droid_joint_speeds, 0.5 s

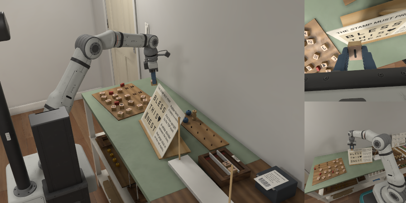R joints 71 34 72 -1 71 38, 267 -597 275, 0 -4 -100, -95 31 -1, 27. Torso joints 546. Base. Camera -1204 48 978, 82 -35 -46, -42 -91 -5

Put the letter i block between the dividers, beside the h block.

[0.43, 0.03, -0.14, 0.01, 0.06, -0.58, 1.00, 0.000, 0.000, 0.000, 0.000]
